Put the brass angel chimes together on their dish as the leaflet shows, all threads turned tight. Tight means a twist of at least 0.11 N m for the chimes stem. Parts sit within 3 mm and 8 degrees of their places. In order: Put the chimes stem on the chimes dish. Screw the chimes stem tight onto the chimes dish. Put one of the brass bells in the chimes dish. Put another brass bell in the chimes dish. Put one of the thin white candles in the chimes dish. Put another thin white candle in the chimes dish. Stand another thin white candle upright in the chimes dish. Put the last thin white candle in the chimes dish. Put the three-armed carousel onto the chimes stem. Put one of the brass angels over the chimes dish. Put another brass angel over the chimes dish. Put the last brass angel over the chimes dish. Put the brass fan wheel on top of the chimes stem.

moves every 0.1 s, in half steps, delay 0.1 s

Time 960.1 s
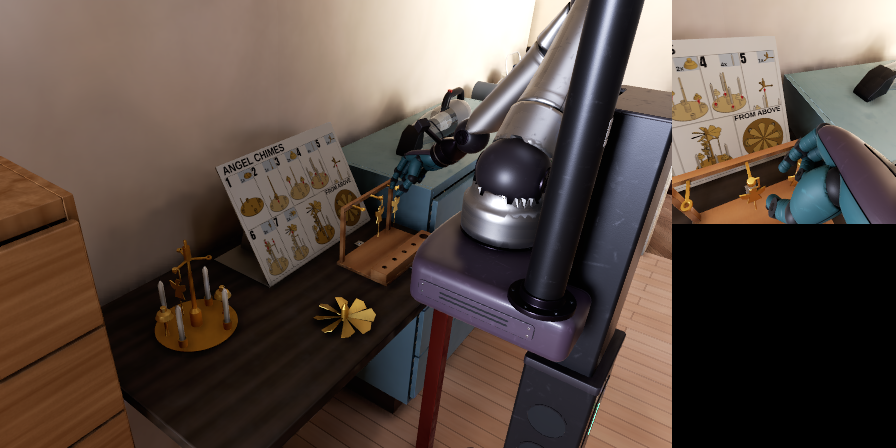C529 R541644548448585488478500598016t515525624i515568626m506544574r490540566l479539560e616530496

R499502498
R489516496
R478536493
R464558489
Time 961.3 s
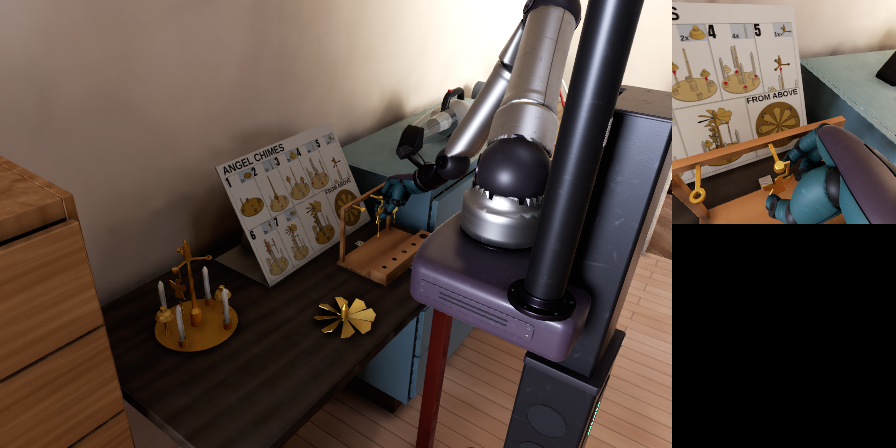C529 R532659546448585488478500598016t515525624i515568626m506544574r490540566l479539560e601537511

Rt500504500i500494500
hold
Rt500504500i500494500
Rt500504500i500494500
Rt500504500i501494500
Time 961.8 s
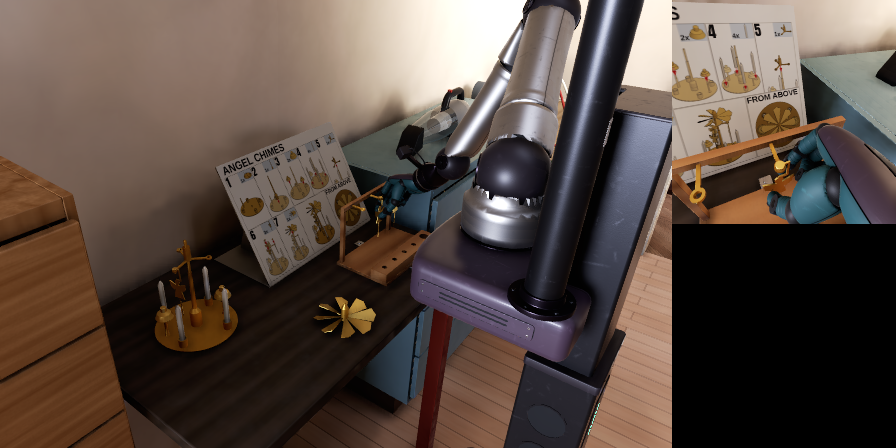C529 R532659546448585488478500598009t515529624i515563626m506544574r490540566l479539560e601537511

Rt500504500i501494500
Rt500504500i501494500
Rt500504500i501494500
Rt500504500i501495499
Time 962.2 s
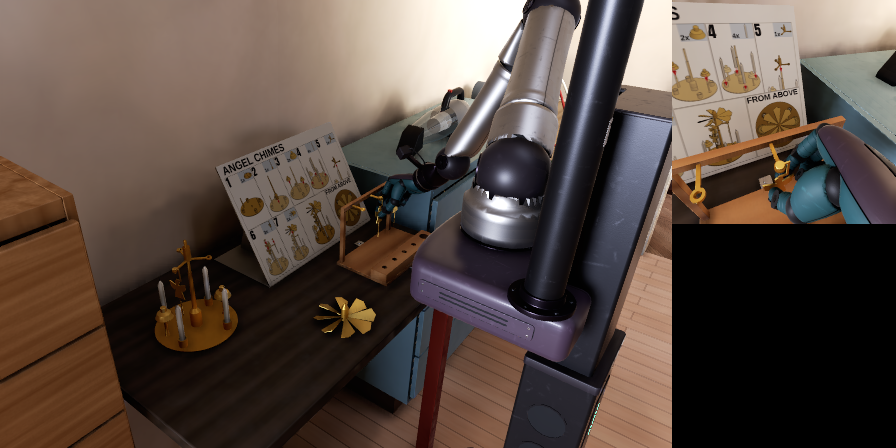C529 R532659546448585488478500598001t515534624i516556626m506544574r490540566l479539560e601537511

Rt500504500i500496499
Rt500504500
Rt500501500
Rt500505498i501494498m500500498r500500499l500500499
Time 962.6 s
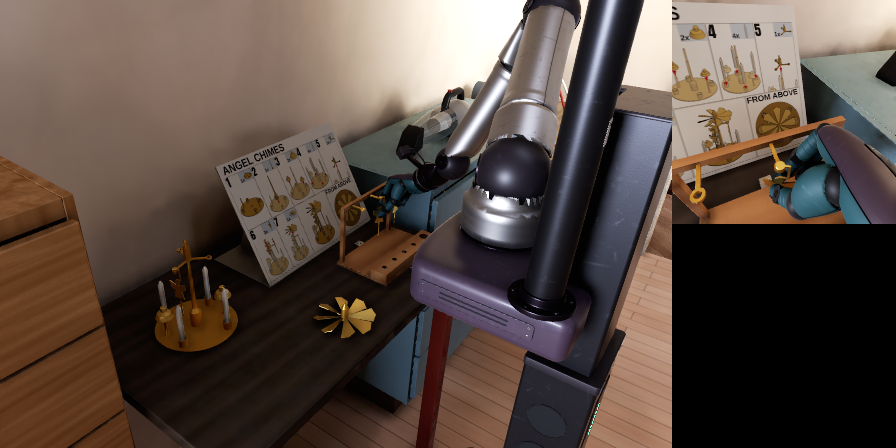C529 R532659546448585488478500598000t515537625i517552626m506544574r490540566l479539560e601537511

Rt500506498i501492497m500500497r500500497l501500497
Rt500507498i501492497m500500497
Rm500500497r500500497
Rt501507498m500500497r500500497l501500498
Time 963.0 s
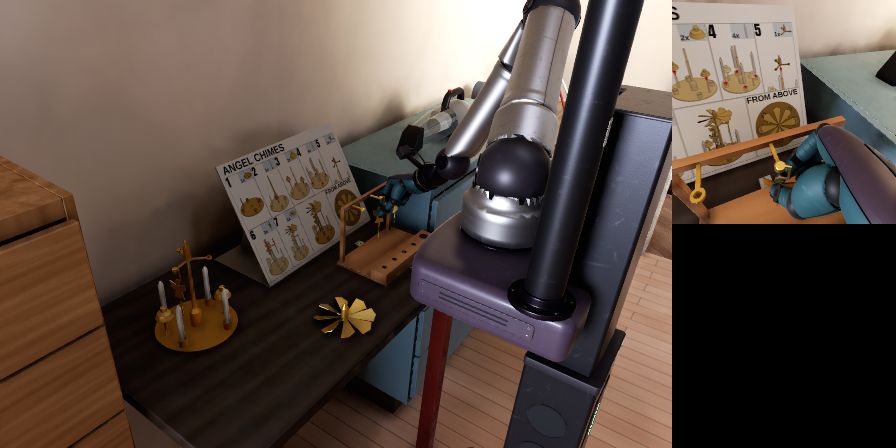C529 R532659546448585488478500598000t515538624i517550625m506544571r490540563l479539557e601537511

Rm500500497l500500498
Rm500500497r500500497l500500498
hold
Rm500500497r500501498l500501498
R502496499
R503486497
R506474495m500501499r499501499l500501499
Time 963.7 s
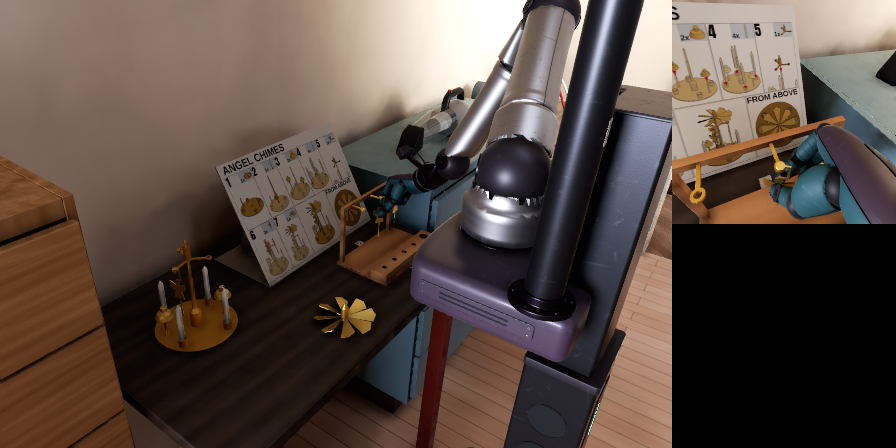C529 R532659546448585488478500598000t515538624i517550625m506544566r490541559l479540553e601537511

R515476487
R524482476
R521488466
R512488455500496500500
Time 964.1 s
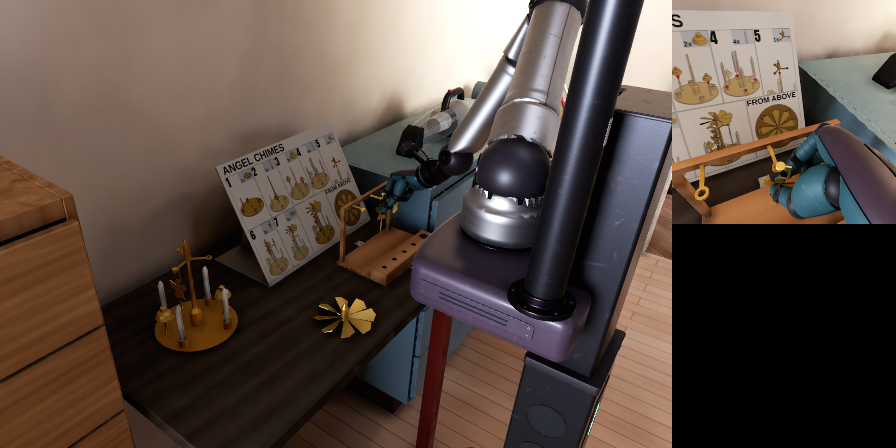C529 R534656545448585488478500598000t515538624i517550625m506545565r490541558l478541552e603534508

R485482436500492500500
R462474416500486500500
R438466395500482500500
R422462379500478500500
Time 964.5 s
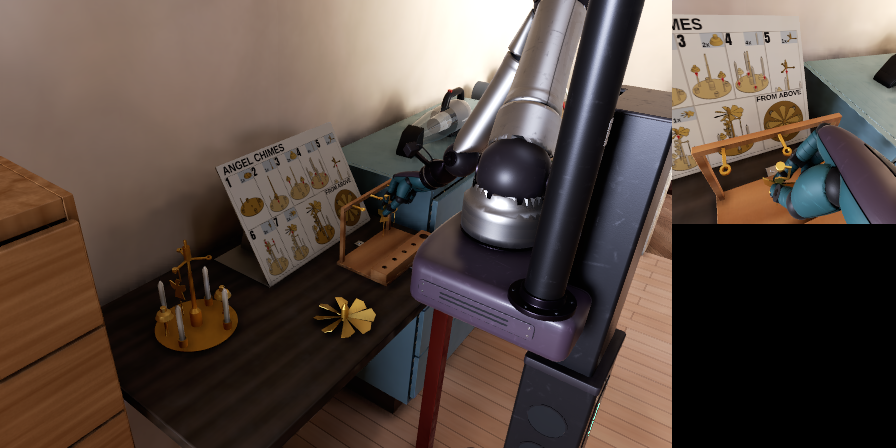C529 R533653536449585487475500597000t515538624i517550625m506545565r490541558l478541552e602531505

R409464370500476500500
R400468369500474500500
R392476374498474501500
R384484381498474501500
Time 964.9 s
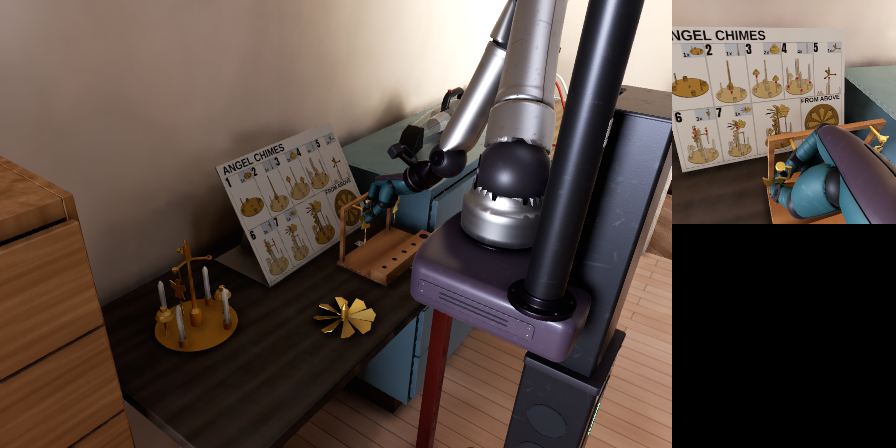C529 R518647514451585480461500592000t515538624i517550625m506545565r490541558l478541552e585523502

R378490386500472500500
R373496390500472500500
R369498397500472500500
R365500402500474500500
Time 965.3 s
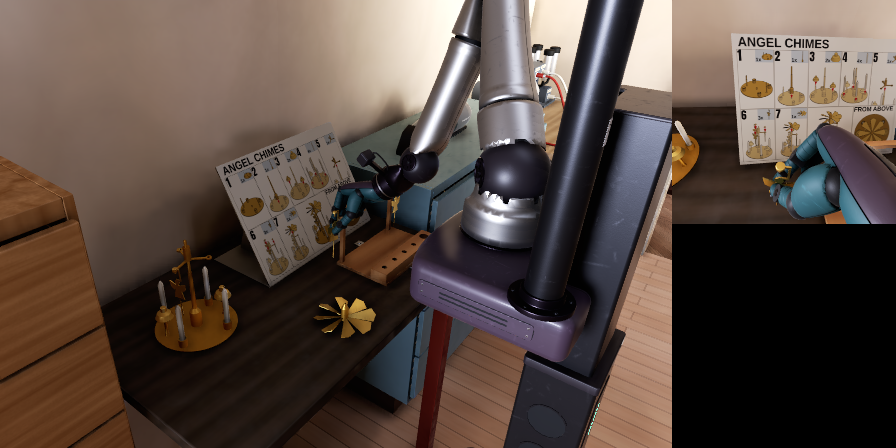C529 R501645498454585474450500586000t515538624i517550625m506545565r490541558l478541552e570522502

R358498412500474500500
R353498418500474500500
R349498427500474500500
R349500435498476501500
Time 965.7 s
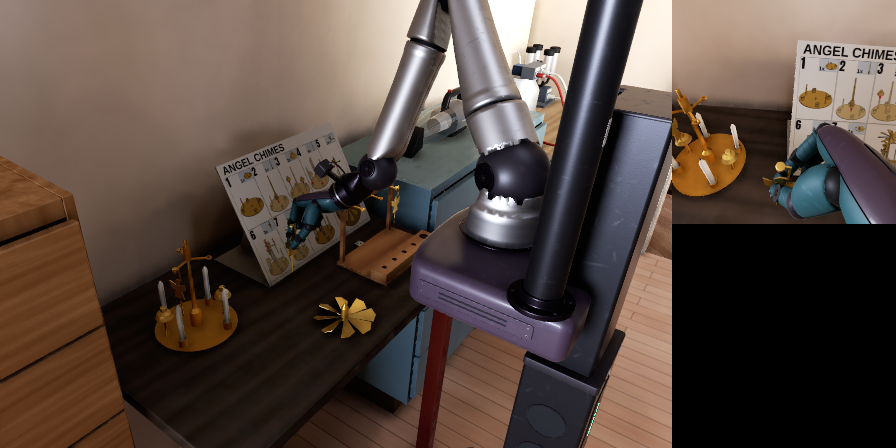C529 R479646484459585467438500578000t515538624i517550625m506545565r490541558l478541552e551524499

R361510446498478501500
R378524457498484501500
R409534471501490502500
R439538481
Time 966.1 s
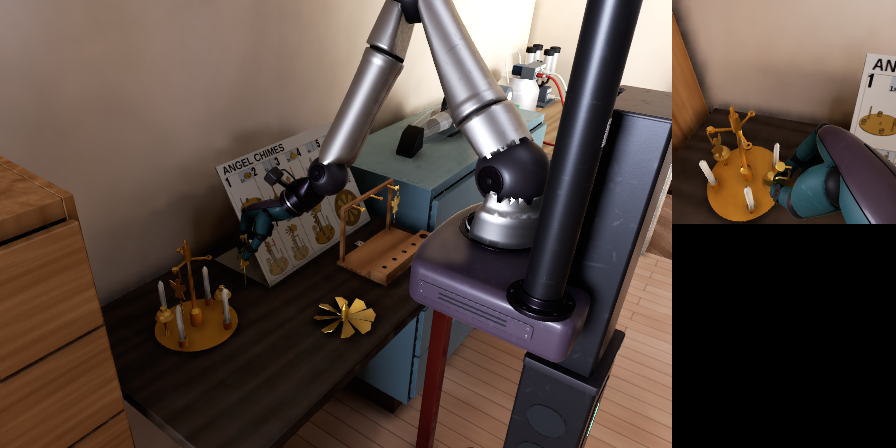C529 R456647475463585462428501570000t515538624i517550625m506545565r490541558l478541552e535528496

R468528491
R486516496
hold
hold
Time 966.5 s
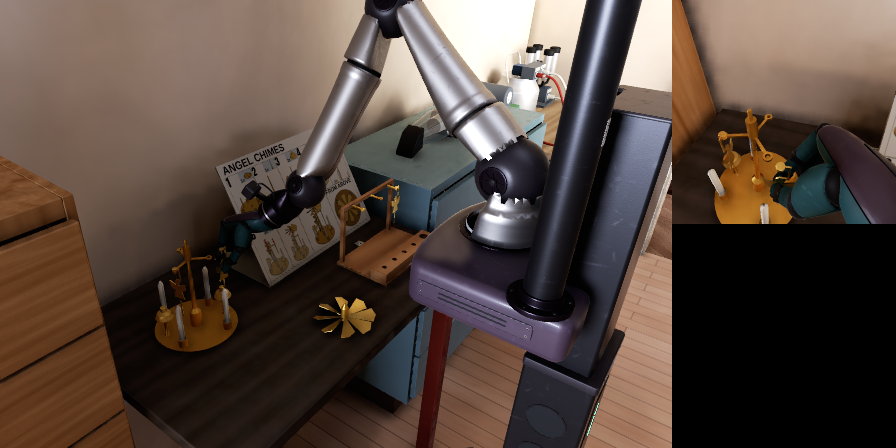C529 R448652472464585462427500568000t515538624i517550625m506545565r490541558l478541552e527534496

hold
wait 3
R505496503
hold
hold
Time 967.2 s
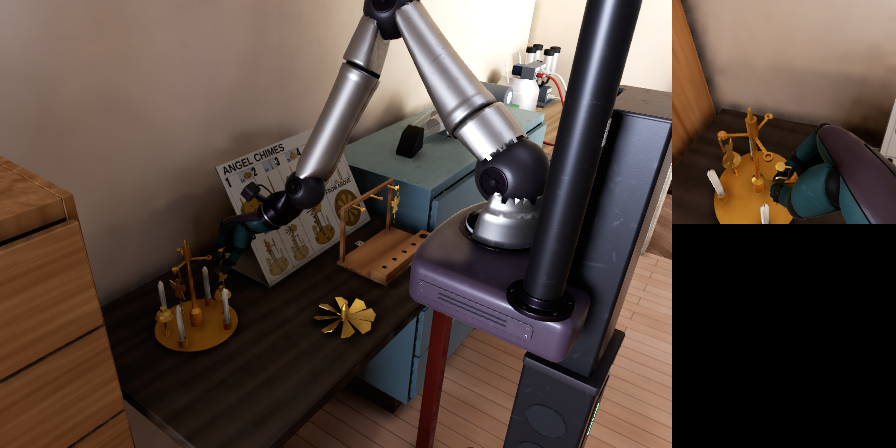C529 R448653472464585462427500569000t515538624i517550625m506545565r490541558l478541552e527534496

hold
hold
R493500504
R482500507
R474500507
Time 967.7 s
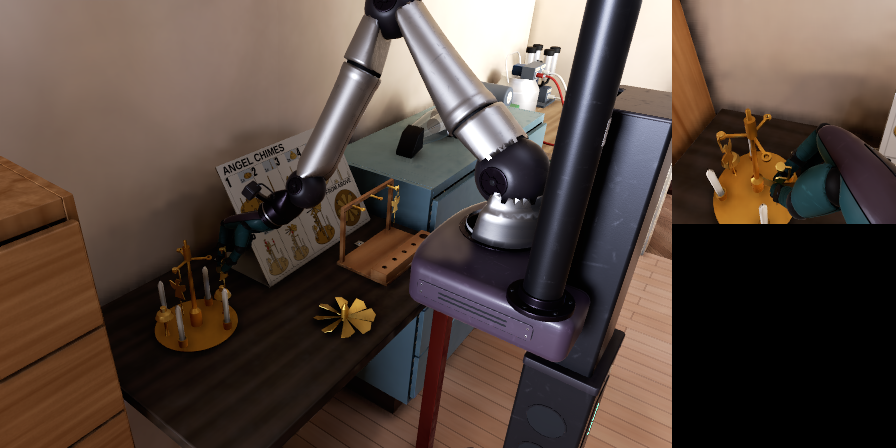C529 R448652473464585462427500569000t515538624i517550625m506545565r490541558l478541552e527534496

R472498501
R475498492
R480498489
R488498489
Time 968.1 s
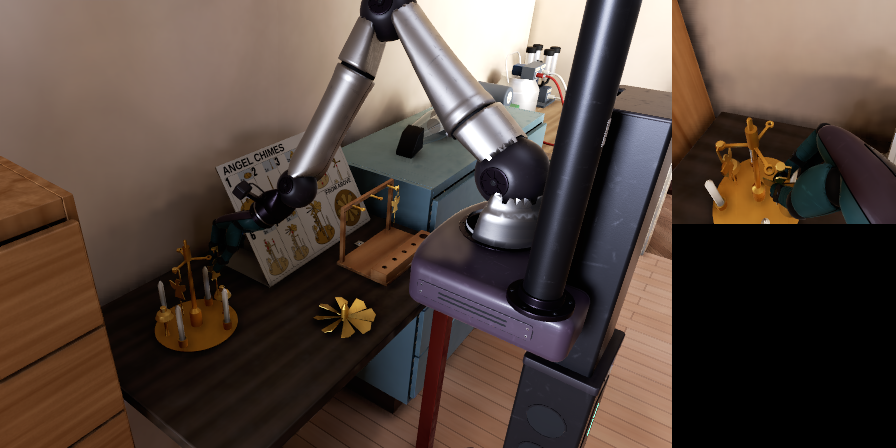C529 R443653473464585462427500569000t515538624i517550625m506545565r490541558l478541552e525535495

hold
hold
hold
hold
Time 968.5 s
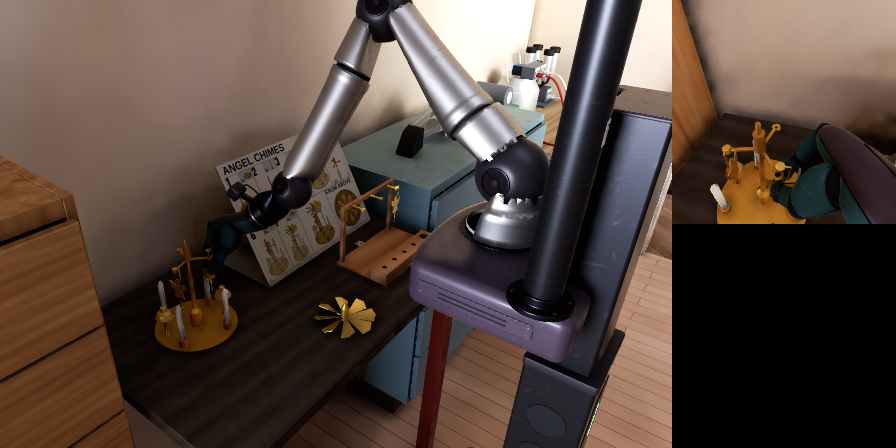C529 R441653472464585462427500569000t515538624i517550625m506545565r490541558l478541552e524535493

hold
R503498497e501504504
R503500497
R503504497
R502506499
R502510499
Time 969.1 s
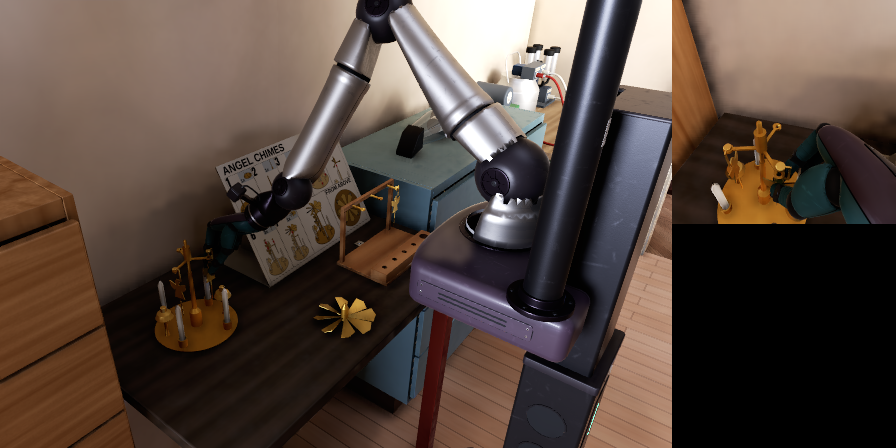C529 R441653472464585462427500569000t515538624i517550625m506545565r490541558l478541552e524536494

R502510499
R503512500
R503508500
hold
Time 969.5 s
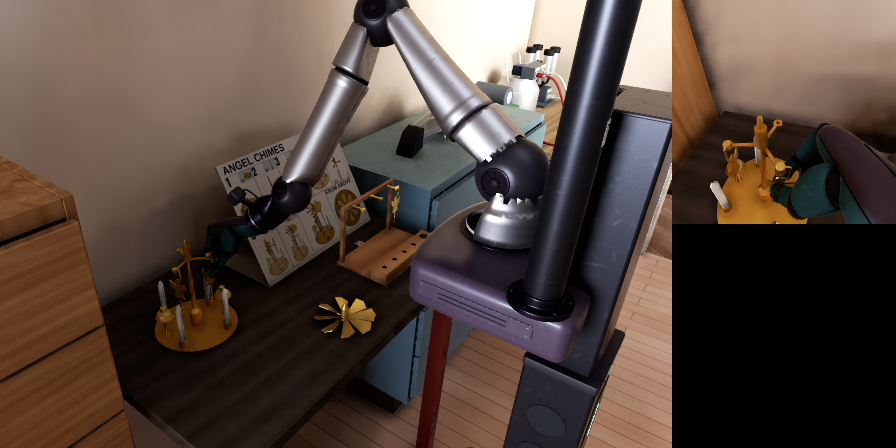C529 R441655471464585462427500569000t515538624i517550625m506545565r490541558l478541552e523537495

R503502500
R503500500t500508497i501494498r500501499
hold
hold
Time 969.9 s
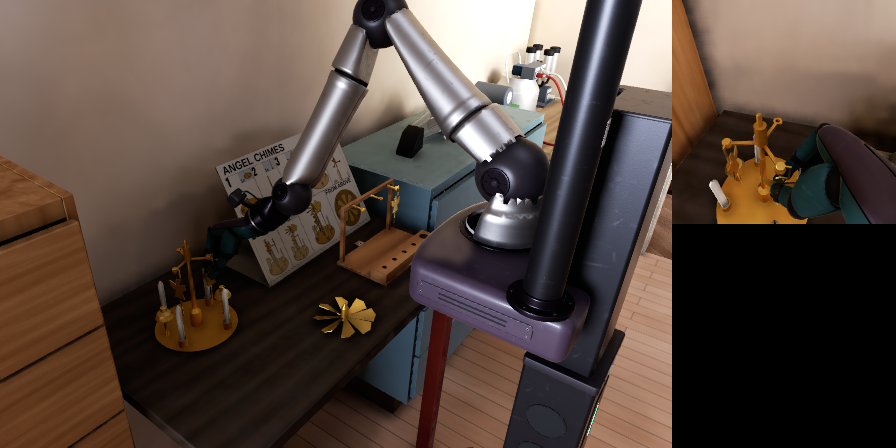C529 R441656471464585462427500569000t515539624i517551625m506545565r490542557l478541552e523538495

R503498497500504500500
R505498493500510500500
R504498486500522500500
R506498479500536500500
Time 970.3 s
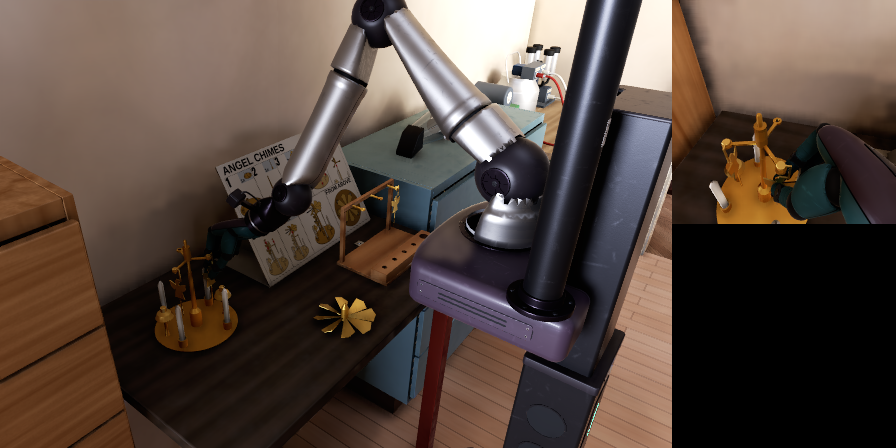C529 R442656471462585463430500572000t515539624i517551625m506545565r490542557l478541552e521537493

R503498473500548500500t501506498
R501498467500556500500
R498500464500560500500
R494500466502562499500
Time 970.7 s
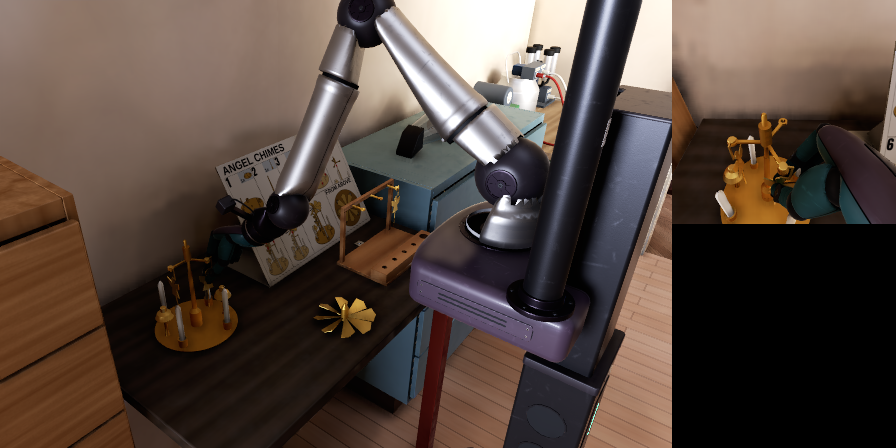C529 R441655467453584474453500588000t515538624i517551625m506545565r490542557l478541552e514536480

R490500467502564499500
R487498469502564499500e455524436
R484500472500564500500
R481500474500564500500
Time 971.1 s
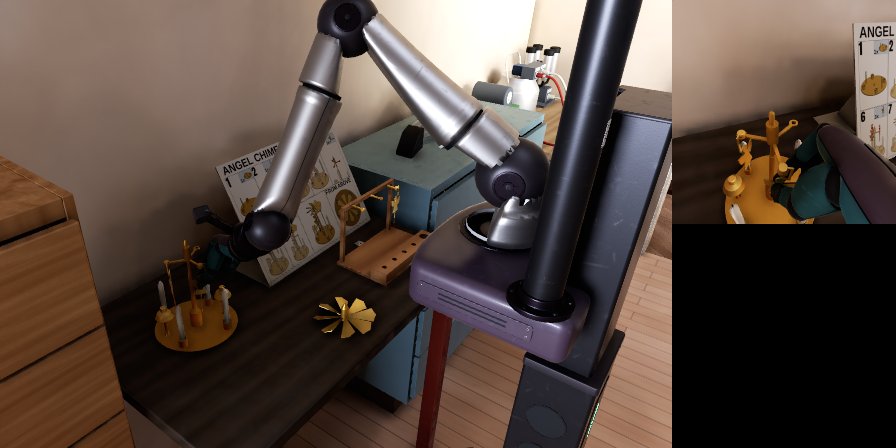C529 R438655462447585492485500599000t515538624i517550625m506545565r490542557l478541552e507538469

R478500477500564500500
R475498480500562500500
R473498484499562498500
R472500489499562498500
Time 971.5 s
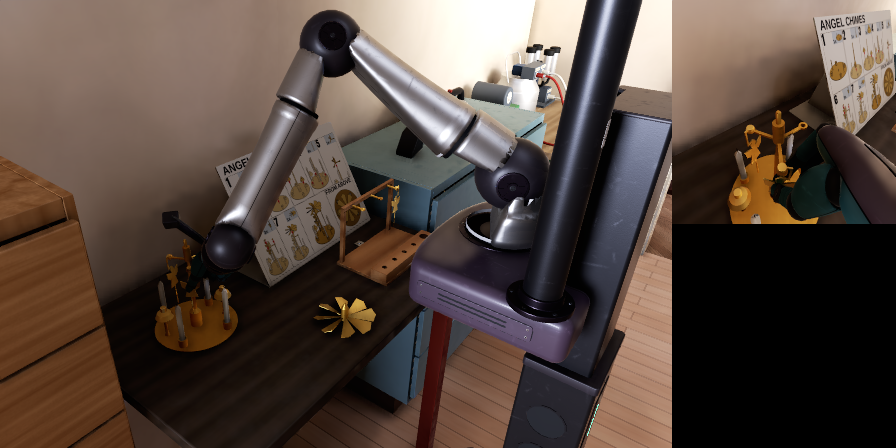C529 R434655460447584510519500598000t515538624i517550625m506545565r490542557l478541552e500545463

R474500494499558498500
R476500497500552500500
R483498499500540500500
R490498501500528500500
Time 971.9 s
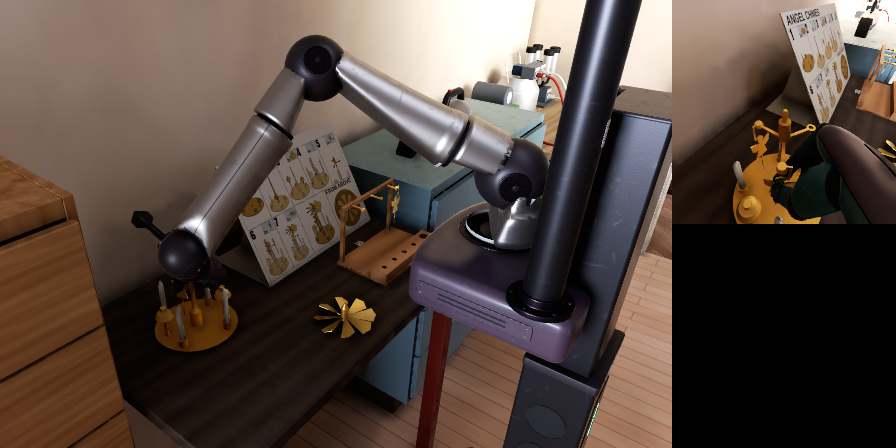C529 R430656460453585525547500588000t515538624i517550625m506545565r490542557l478541552e495553458

R496498501500516500500
hold
hold
hold
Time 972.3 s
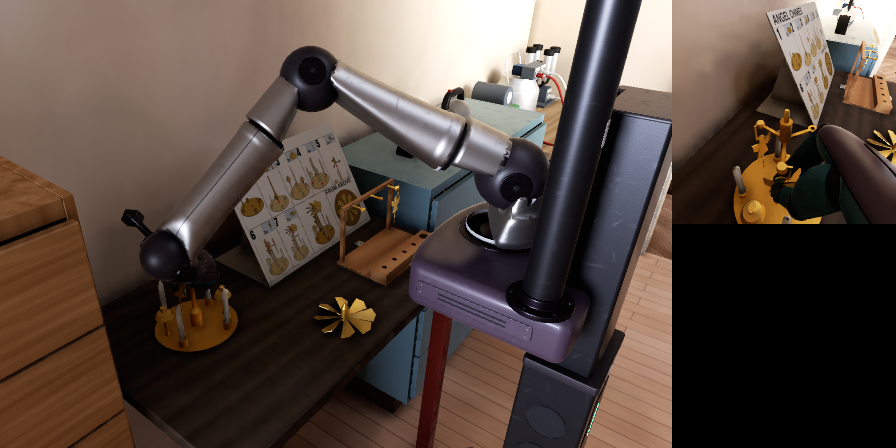C529 R429656460455585528553500585000t515538624i517550625m506545565r490542557l478541552e494555457

hold
Rt501503499i501497499
R503496500t501500500i500499500
Rt500498500i500502500
R506492498t500496500i499504500
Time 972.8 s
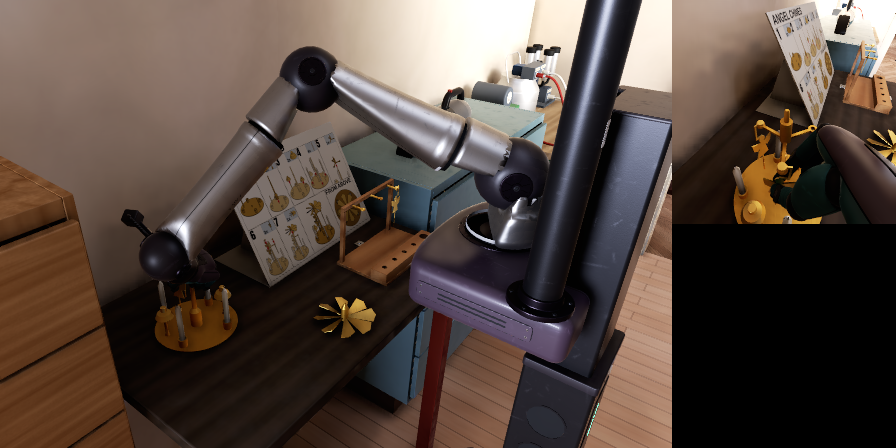C529 R429656460455585528553500585000t515537624i517551625m506545565r490542557l478541552e494555457

R515476493t500490500i498514500m500499502r500500502l500500502
R526454488t500487500i498518500m500500502
R538432491503494500500t500492500i499513500m500498505r500498506l501497503
R548412504510488502500m500499505r500499504l501498503
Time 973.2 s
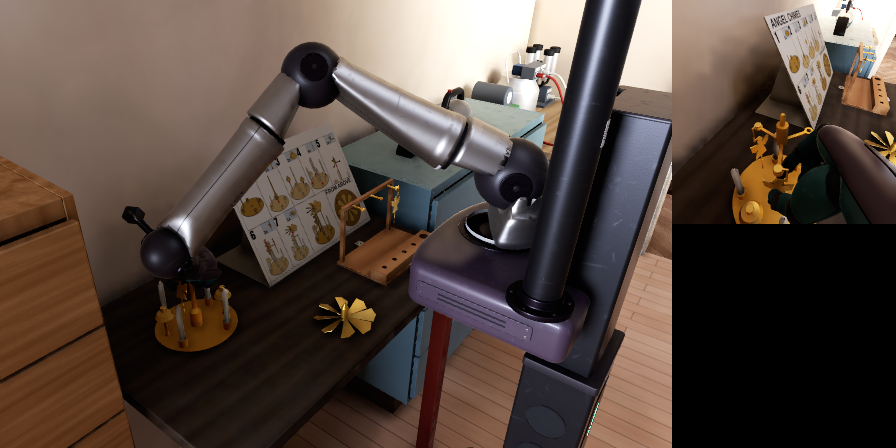C529 R430653459455585528553500585010t515528624i515562625m506544566r490542559l478541554e495553458

R559396531518474503500m500500503r500501504l501499503
R569388559528464505500m500500502r500500502
R584394588532454507500m500500502r500500502l500500502
R599410605533452508500m500499503l500500502
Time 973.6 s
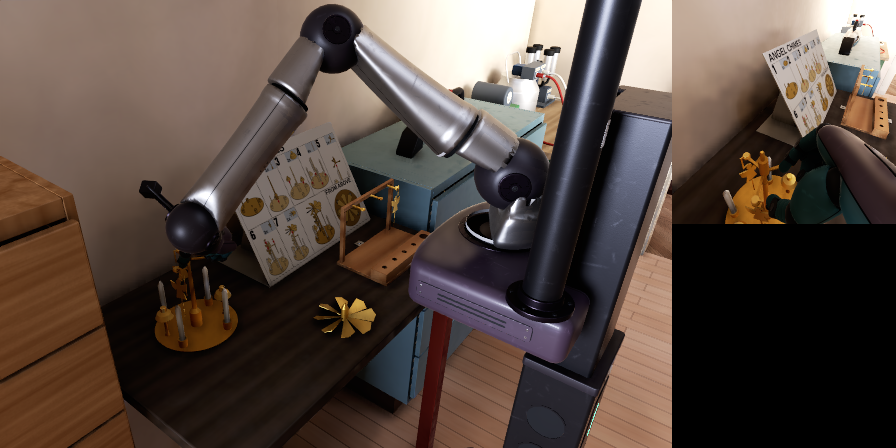C529 R439636464449581530541492591016t515525624i515569625m506543571r490541564l479539557e508533461

R612438617529452509500m500500502r500500502
R621464622525454510500m500500502
R628484624519454510500m500501502r500499501
R633494623518456508500
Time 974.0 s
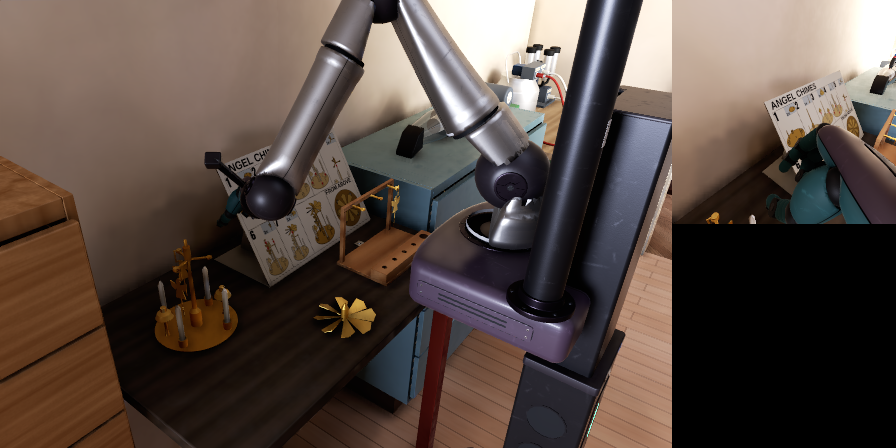C529 R453626480439574528519480596016t515525624i515569625m507543573r490541566l478539559e521522464

R633500623515458508500e575472562
R632502619514460507500e571486576
R629502616511460506500
R626502613508462506500
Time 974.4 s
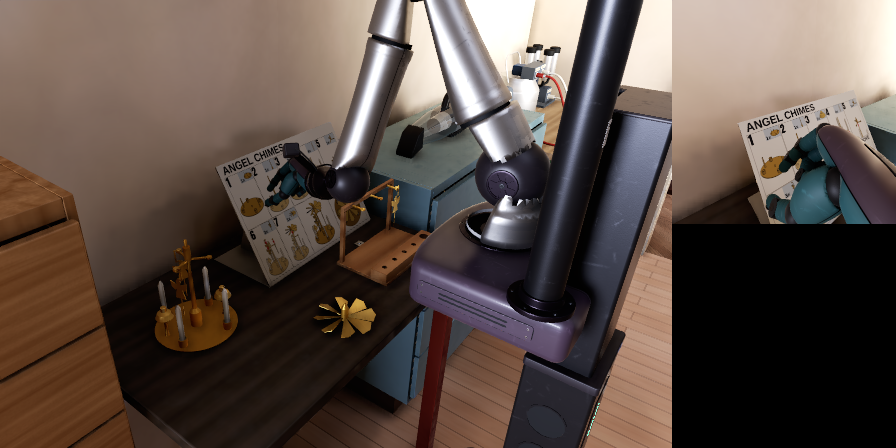C529 R473625500430568520498471596016t515525624i515569625m507543575r490540566l478539559e534516473

R628500612507464505500
R631502612504468505500
R635500613503470503500
R636500615501472502500
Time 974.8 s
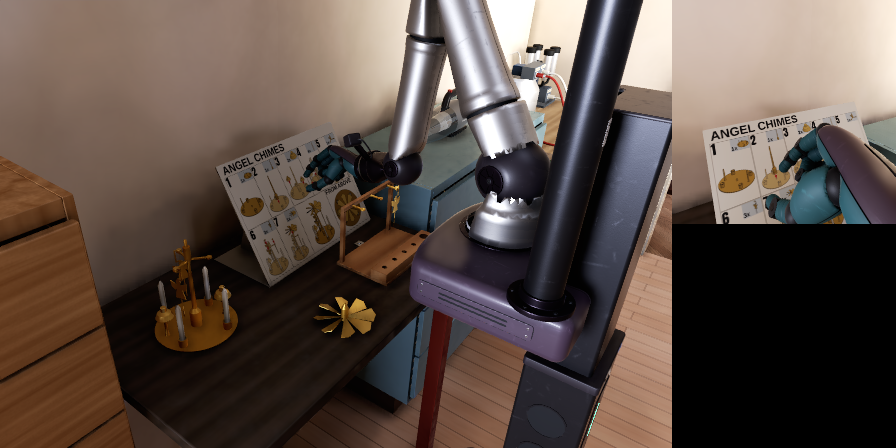C529 R492625518425566509481466592016t515525624i515569625m507544575r490540566l478539559e547516487

R637500616500472500500
R639502615499474498500
R639510612496478493500
R640522607492486488500
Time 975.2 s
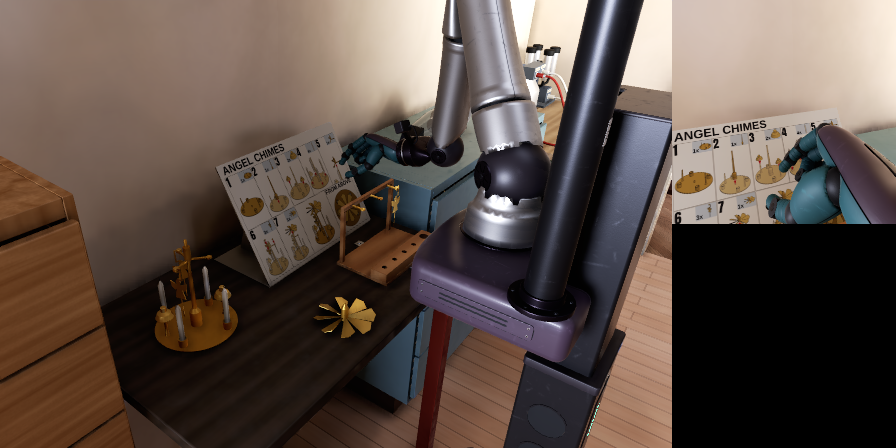C529 R515625539424565497467465588016t515525624i515569625m507544575r490540566l478539559e565519498

R637540598483500477500
R634556588477514470500
R622568574472524461500
R608572560471532457500
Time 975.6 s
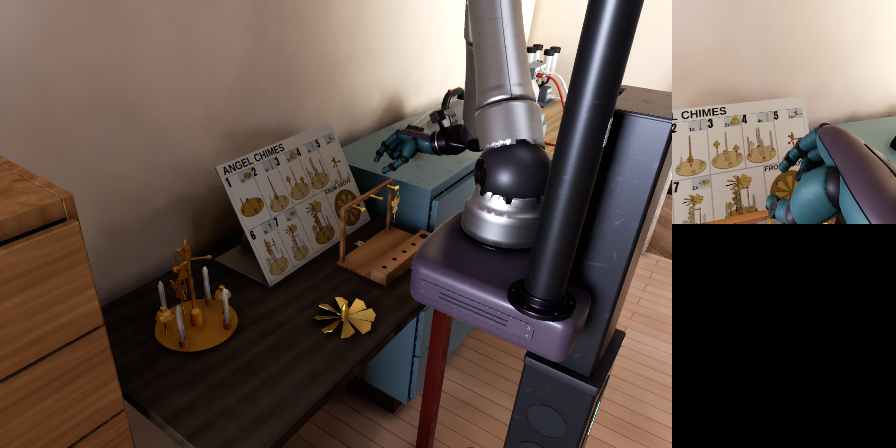C529 R534630553430571491463475589016t515525624i515569625m507544575r490540566l478539559e570522503

R586564545474530461500
R564552532480526467500
R540532519487518479500
R521516509
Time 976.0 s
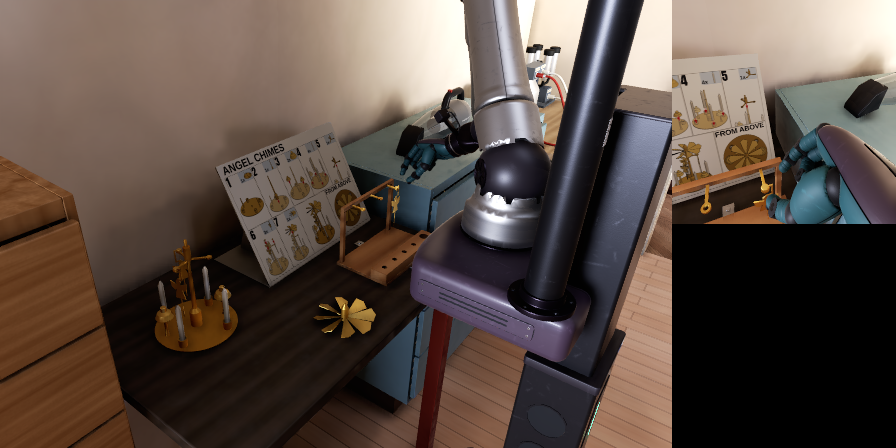C529 R550641562444582489474496597016t515525624i515569625m507544575r490540566l478539559e568525505

R510506502
hold
hold
hold
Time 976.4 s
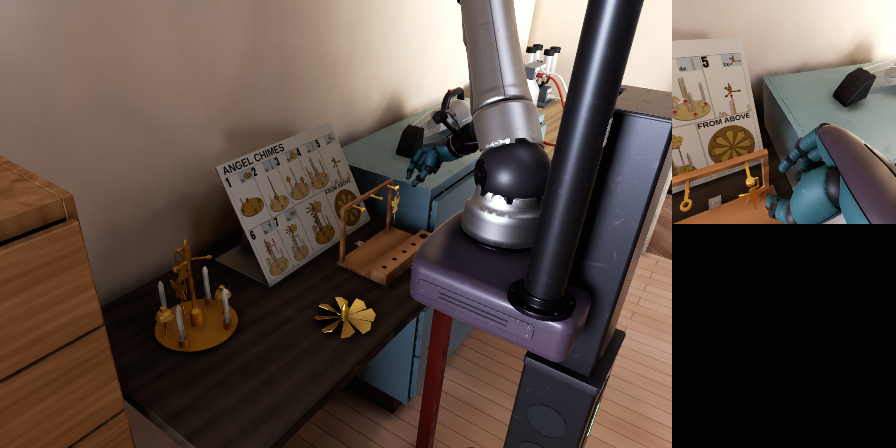C529 R553644563448585489478500598016t515525624i515569625m507544575r490540566l478539559e567525506

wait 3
R499500496
hold
hold
R499498496
hold
R500498497
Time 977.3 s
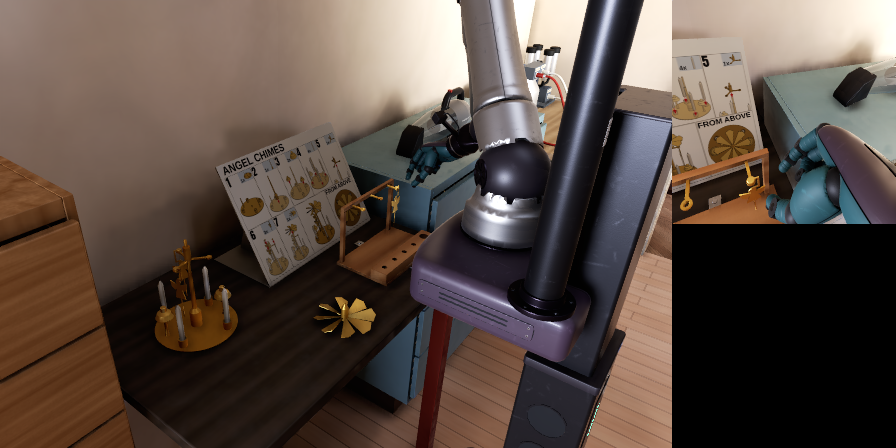C529 R553644563448585489478500598016t515525624i515569625m507544575r490540566l478539559e567525506

hold
R497506497
R488522495
R475542492
R462562490
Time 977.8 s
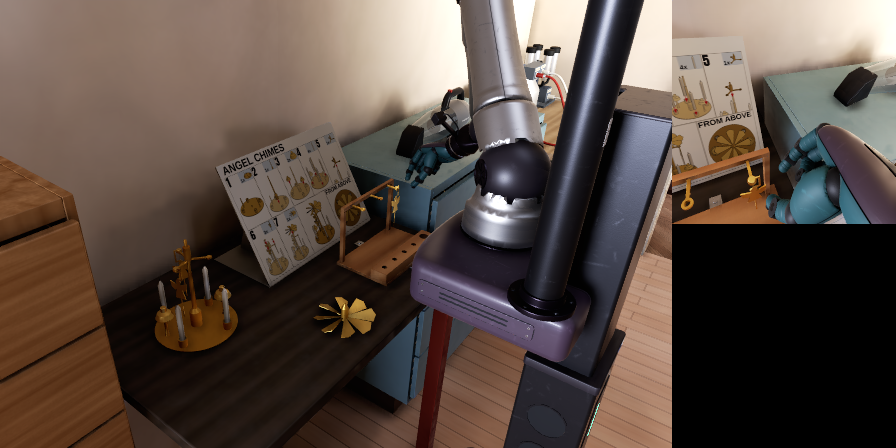C529 R552646563448585489478500598016t515525624i515569625m507544575r490540566l478539559e566527507

R455570488e471548540
R460564490
R471548491
R482528494
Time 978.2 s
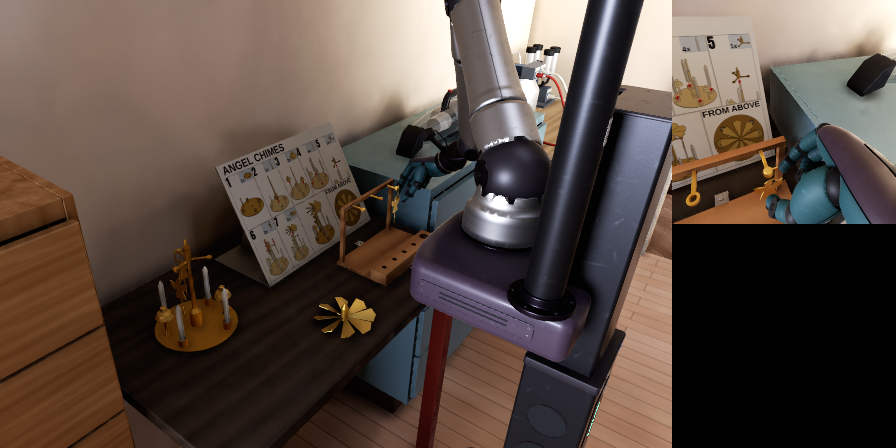C529 R546655561448585488478500598016t515525624i515569625m507544575r490540566l478539559e564532512

hold
R497504497
hold
hold
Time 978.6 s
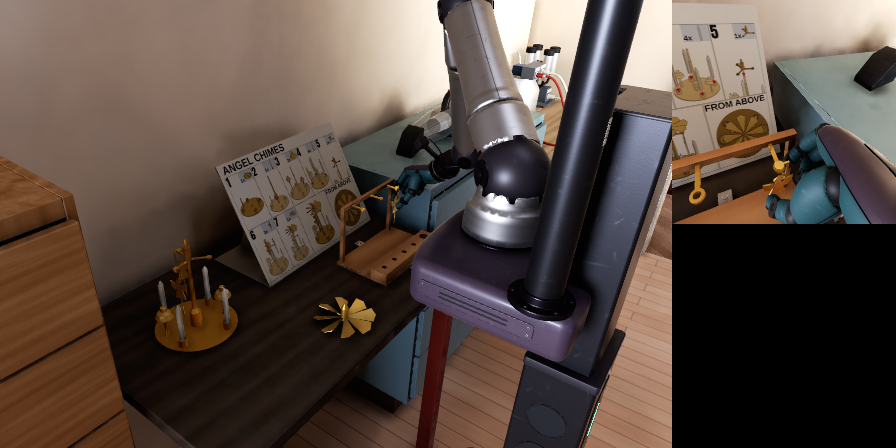C529 R543659561448585489478500598016t515525624i515569625m507544575r490540566l478539559e562535514

hold
Rt500504500i500495500
hold
Rt500504500i500495500
Rt500503500i500495500
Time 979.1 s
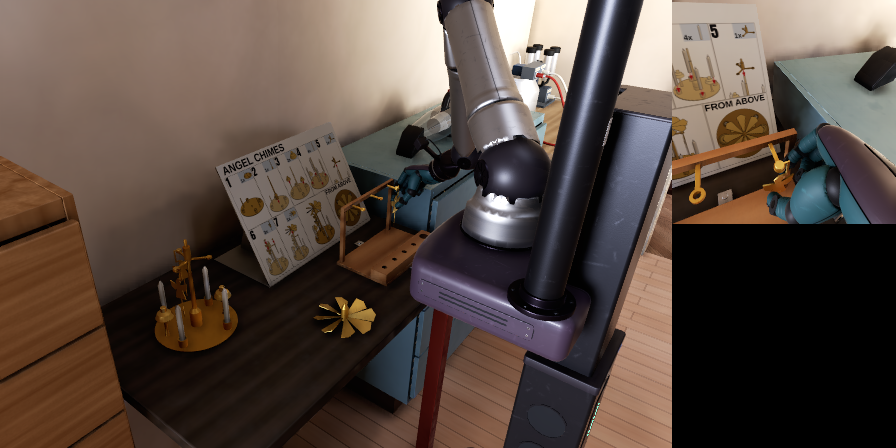C529 R543659561448585489478500598010t515529624i515564625m507544575r490540566l478539559e562535514

Rt500503500i500495500
Rt500503500i501495500
Rt500503500i501494500
Rt500503500i501495500
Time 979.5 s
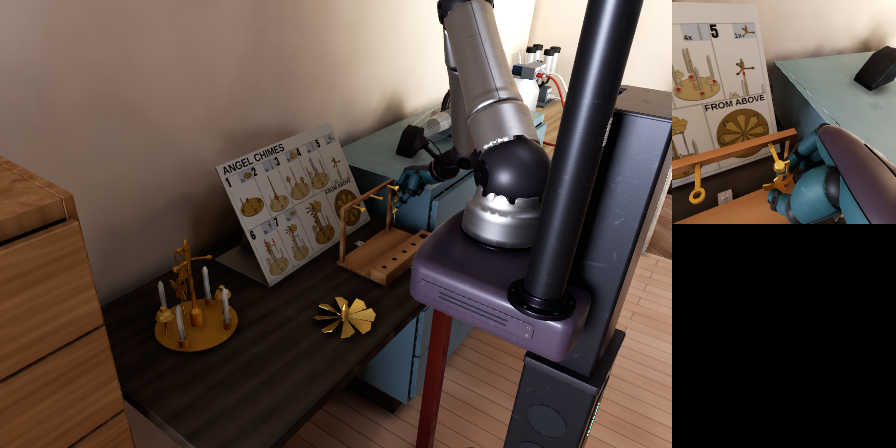C529 R543659561448585489478500598004t515532624i516559626m507544575r490540566l478539559e562535514

Rt500504500i501494500
Rt500504500i501494499
Rt500504500
Rt500504500
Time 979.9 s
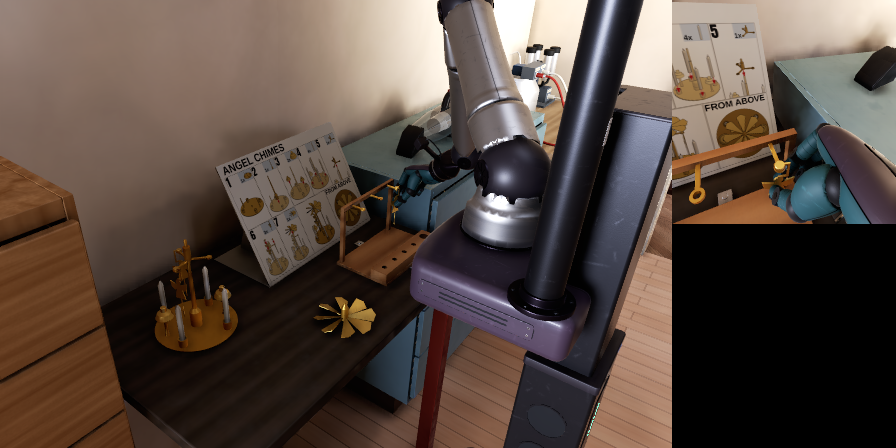C529 R543659561448585489478500598000t515536624i517552625m507544575r490540566l478539559e562535514

Rt499500500i499500500
Rt500504499i500496499m500500498r500500499
Rt501506498i501493498m500500497r500500497l501500497
Rm500500497
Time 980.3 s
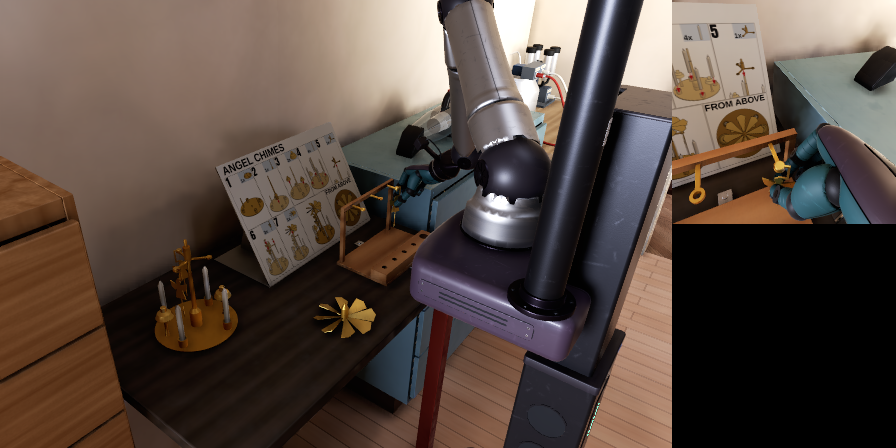C529 R543659561448585489478500598000t515537624i517551625m507544573r490540565l479539558e562535514

Rt501507498i501493498m500500497r500500497
Rm500500497r500500497l501500498
Rm500500497l500500498
Rm500500497r500500497l500500498
hold
Rm500500497r500501498l500501498
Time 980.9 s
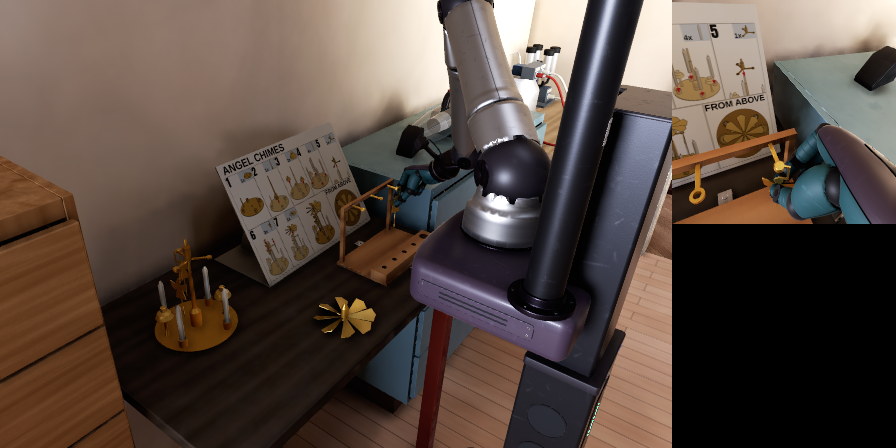C529 R543659561448585489478500598000t515537624i517550625m507544568r490540560l479539554e562535514

hold
R503494497
R505482496m500501499r500501499l500501499
R511474491
R520476483
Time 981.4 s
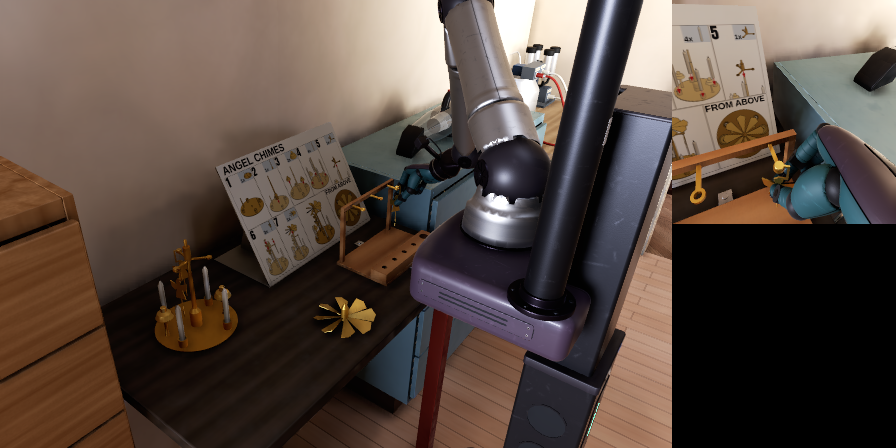C529 R544658561448585489478500598000t515537624i517550625m507544565r490541558l478541552e562535514

R525484473500498500500
R518488463500494500500
R501488449500488500500
R474480427500478500500
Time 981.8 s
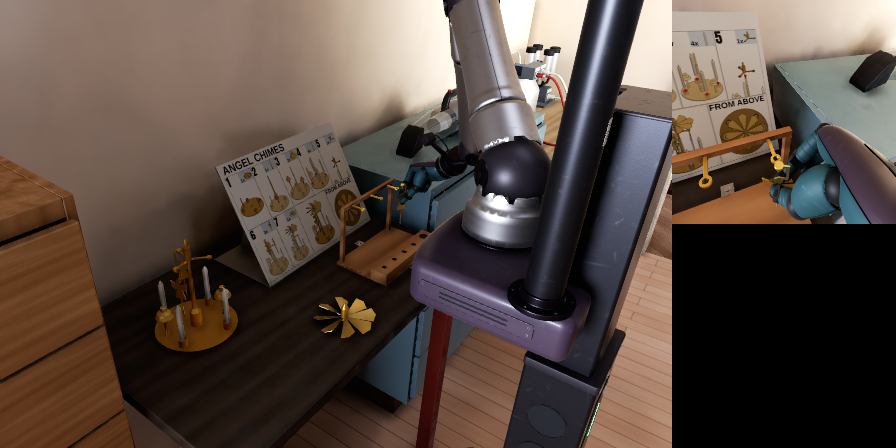C529 R547655557448585488477500597000t515537624i517550625m507545565r490541558l478541552e564532511

R447472405500468500500
R426464387500460500500
R414462373500454500500
R405464368500450500500
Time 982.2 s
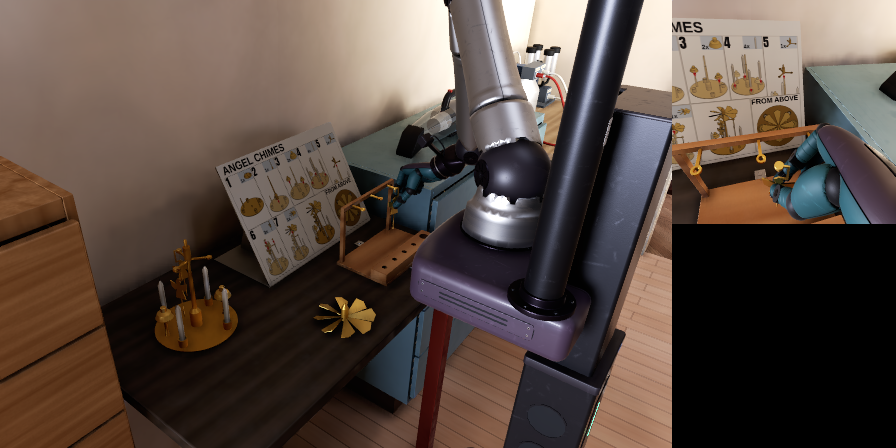C529 R537650539452585478458500591000t515537624i517550625m507545565r490541558l478541552e561525504

R396468368498448501500
R387476373498446501500
R381484378498446501500
R375490383500446500500
